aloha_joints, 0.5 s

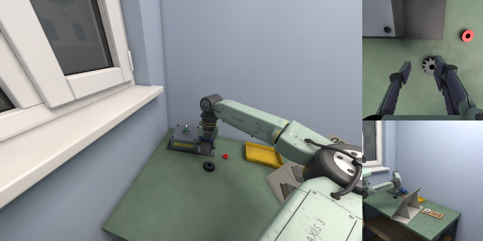R joints 47 109 -85 101 -71 91 49, 717 50 93, 0 0 -100, 10 -100 0, 47. Torso joints 602. Base. Camera 242 27 535, 82 26 -51, 30 -95 0
[0.826, 1.901, -1.482, 1.766, -1.232, 1.587, 0.862, 0.39, 0.602, 0.000, 0.000, 0.000]

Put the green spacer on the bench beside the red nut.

[0.501, 1.963, -1.513, 1.349, -1.203, 1.704, 0.787, 0.36, 0.602, 0.000, 0.000, 0.000]
